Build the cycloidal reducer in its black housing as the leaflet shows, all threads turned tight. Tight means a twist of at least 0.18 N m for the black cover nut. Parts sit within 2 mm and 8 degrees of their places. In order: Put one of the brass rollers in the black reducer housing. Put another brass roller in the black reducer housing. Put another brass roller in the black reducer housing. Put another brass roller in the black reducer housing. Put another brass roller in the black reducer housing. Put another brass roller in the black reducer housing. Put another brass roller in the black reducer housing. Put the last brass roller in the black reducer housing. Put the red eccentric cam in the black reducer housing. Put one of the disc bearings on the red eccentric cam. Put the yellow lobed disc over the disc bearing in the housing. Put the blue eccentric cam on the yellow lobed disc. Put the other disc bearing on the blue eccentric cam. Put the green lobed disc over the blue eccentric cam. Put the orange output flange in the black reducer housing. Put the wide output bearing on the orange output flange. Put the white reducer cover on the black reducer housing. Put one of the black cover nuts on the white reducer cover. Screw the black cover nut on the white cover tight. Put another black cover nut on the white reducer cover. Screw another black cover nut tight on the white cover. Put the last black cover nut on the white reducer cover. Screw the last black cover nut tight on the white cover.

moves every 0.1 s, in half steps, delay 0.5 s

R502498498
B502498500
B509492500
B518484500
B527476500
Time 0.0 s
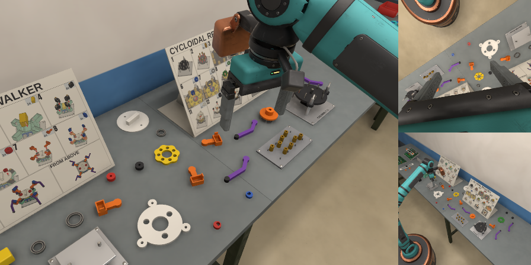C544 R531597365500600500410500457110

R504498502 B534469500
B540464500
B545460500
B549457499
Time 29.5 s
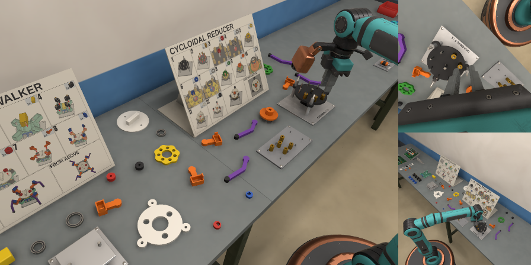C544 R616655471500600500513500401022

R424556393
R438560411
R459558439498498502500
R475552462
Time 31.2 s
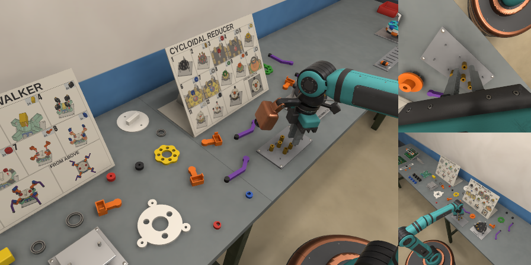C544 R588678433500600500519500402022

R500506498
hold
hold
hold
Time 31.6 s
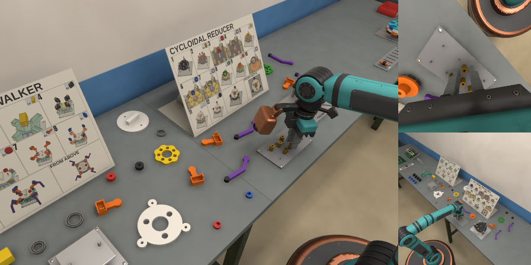C544 R588682433500600500519500402022

R502498500500500500478
hold
hold
hold
hold
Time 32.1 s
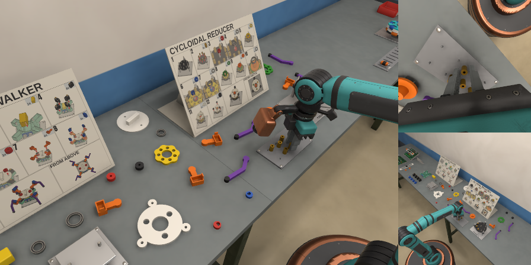C544 R588682433500600500519500402022

hold
R502480498
R502460498
R502434500
R506418506
R518414522
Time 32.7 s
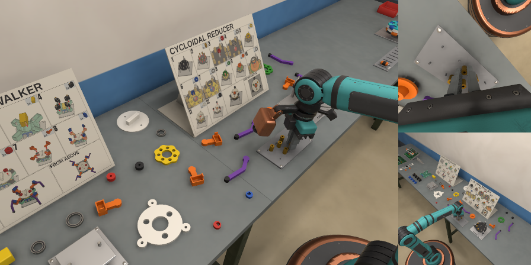C544 R588683433500600500519500402013

R531418543500498500500
R551428571
R566438595500496500500
R580448613
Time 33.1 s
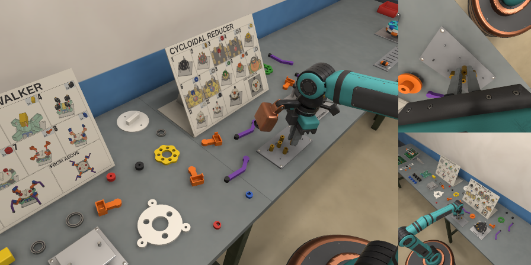C544 R588672434500600500519500402013

R590454628502496498500
R594458634502496498500
R598460638502496498500
R598466636500496498500
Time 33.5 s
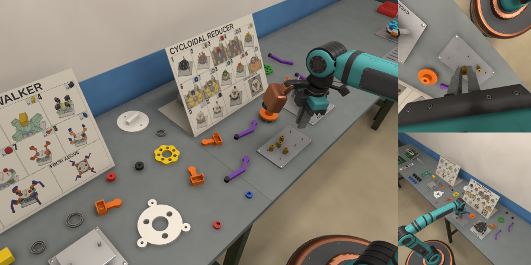C544 R596661446499600499520499402013

R596472634500496498500
R588484624500496498500
R578500609
R559524581
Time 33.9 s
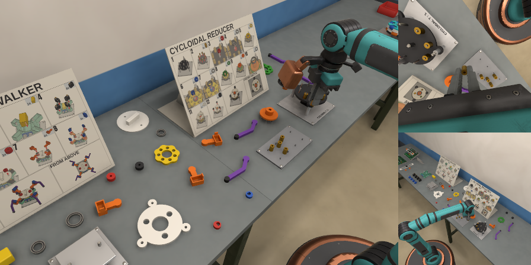C544 R609655464499600499522500402013

R539544555502498498500
R522556528
R510554510
R502538502
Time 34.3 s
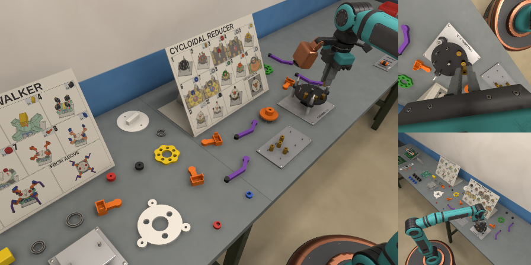C544 R624652487499600499524499403013

hold
R500506498
R500500498
hold
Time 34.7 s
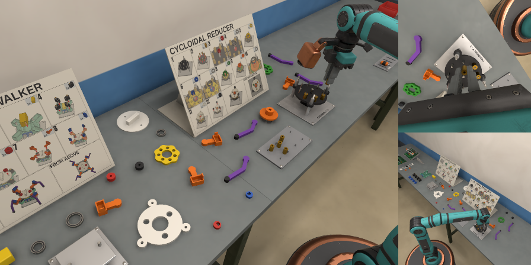C544 R628660492500600499525499403013

hold
R500500498
R500504498
R500508498
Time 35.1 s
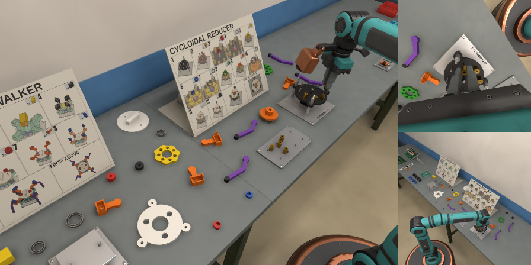C544 R628662493500600499525499403013

R500508498
R500508498
R500510498
R500514498
R500520498
R502520498
